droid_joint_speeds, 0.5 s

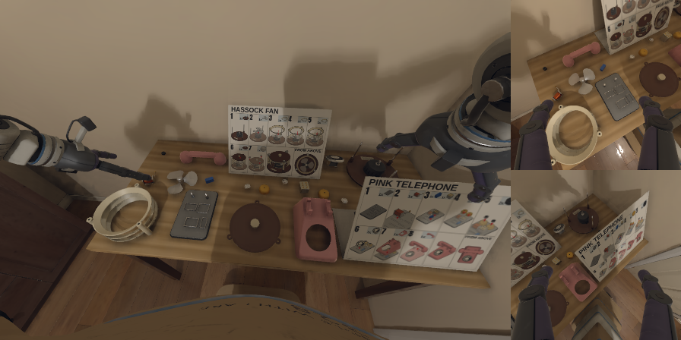R joints 155 18 -114 137 -77 28 -31, 323 -269 1221, 37 -37 -85, -71 -71 0, 126, tips 0 -74 146, 0 74 147. L joints 116 87 -106 128 -63 -3 -165, 385 384 1091, 51 -25 -82, -44 -90 0, 126, tips 0 75 146, 0 -74 147. Torso joints 595. Base. Camera 92 9 1461, 64 6 -77, 9 -100 0

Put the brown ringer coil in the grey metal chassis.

[0.00, 0.00, 0.00, 0.00, 0.00, 0.00, 0.00, 0.00, 0.000, 0.000, 0.000, 0.000, 0.000, 0.000, 0.11, 0.02, -0.14, -0.03, 0.02, 0.00, -0.01, 0.00, 0.000, 0.000, 0.000, 0.000, 0.000, 0.000, 0.001, 0.000, 0.000, 0.000]
